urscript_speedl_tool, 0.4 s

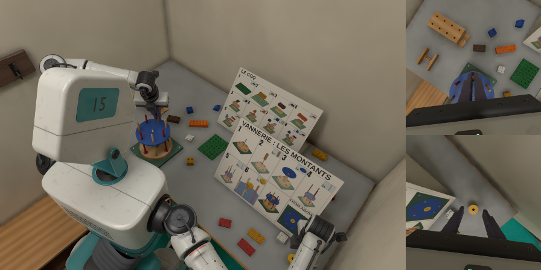R 317 985 269, 0 100 0, -14 0 -99, 56. L -199 867 825, 1 96 26, 100 0 -4, 6. Base. Camera 1812, 0 77 64, 100 0 0

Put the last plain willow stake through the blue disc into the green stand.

speedl(in_tool([0.000, 0.000, 0.000, 0.00, 0.00, 0.00]), a=5) # right
rq_move(143) # right
speedl(in_tool([-0.007, -0.001, 0.030, 0.00, 0.00, 0.00]), a=5) # left
rq_move(255) # left
set_base([0.000, 0.000, 0.000])
